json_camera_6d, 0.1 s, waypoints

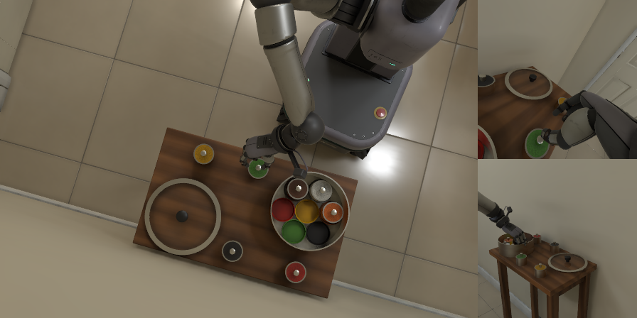R 39 15 1278, -5 47 88, -99 -14 1, 16, tips 12 19 104, 13 60 105, 6 36 62, -8 34 56. Base. Camera 1388, 0 -11 -99
{"arm": {"position": [0.039, 0.015, 1.278], "rotation": [-0.127, 0.871, -0.474, -0.990, -0.138, 0.013], "gripper": 0.016, "thumb": [0.012, 0.019, 0.104], "index": [0.013, 0.060, 0.105], "middle": [0.006, 0.036, 0.062], "ring": [-0.008, 0.034, 0.056]}, "base": [0.000, 0.000, 0.000]}

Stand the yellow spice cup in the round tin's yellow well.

{"arm": {"position": [-0.027, -0.004, 1.288], "rotation": [-0.120, 0.796, -0.593, -0.990, -0.138, 0.016], "gripper": 0.017, "thumb": [0.012, 0.019, 0.104], "index": [0.013, 0.060, 0.105], "middle": [0.006, 0.036, 0.061], "ring": [-0.008, 0.034, 0.055]}, "base": [0.000, 0.000, 0.001]}
